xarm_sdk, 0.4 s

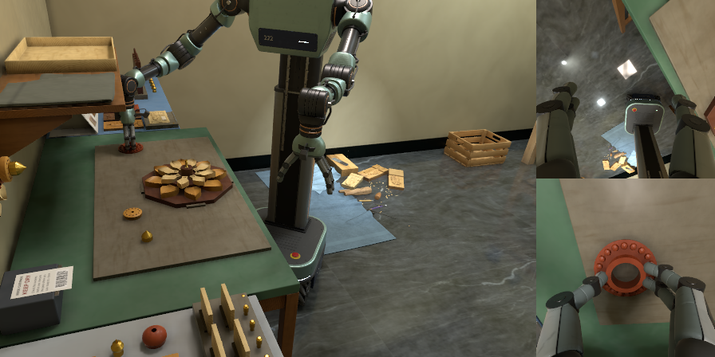R 407 -536 40, 0 0 -100, 79 62 0, 48, tips 0 -33 146, 12 32 147, -12 31 147. L 656 236 161, 0 0 -100, 0 -100 0, 126, tips 0 75 145, 12 -74 147, -12 -74 147. Base. Camera 1688 456 720, -84 -27 -47, -33 94 5
right.set_servo_cartesian([407.4, -536.5, 39.7, 180.0, 0.3, 128.2])
right.set_gripper_position(323)
right.move_thumb(0.0, -33.4, 145.6)
right.move_index(11.5, 32.2, 146.5)
right.move_middle(-11.5, 31.1, 146.7)
left.set_servo_cartesian([655.9, 236.1, 160.6, -179.9, 0.1, 0.0])
left.set_gripper_position(850)
left.move_thumb(0.0, 75.1, 145.4)
left.move_index(11.5, -74.1, 146.5)
left.move_middle(-11.5, -74.1, 146.5)
base.move(0.0, 0.0, 0.0)

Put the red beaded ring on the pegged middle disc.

right.set_servo_cartesian([430.8, -487.3, 61.8, 180.0, 0.2, 130.1])
right.set_gripper_position(221)
right.move_thumb(0.0, -20.2, 142.8)
right.move_index(11.5, 22.2, 144.5)
right.move_middle(-11.5, 20.6, 144.5)
left.set_servo_cartesian([655.8, 236.3, 160.6, -179.9, 0.2, 0.0])
base.move(0.3, 0.1, 0.0)
